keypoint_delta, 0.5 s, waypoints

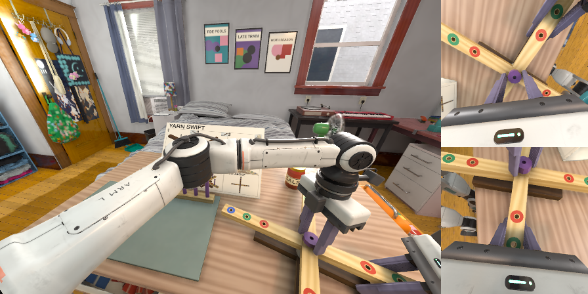R 351 454 185, -51 82 27, 47 0 88, 35. L 239 387 244, 0 100 -1, 22 -1 -98, 45. Base. Camera 476, 0 43 90, 100 0 0

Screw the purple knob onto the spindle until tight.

R500500500506500510495500489 L500500499533501520467500483 B500500500
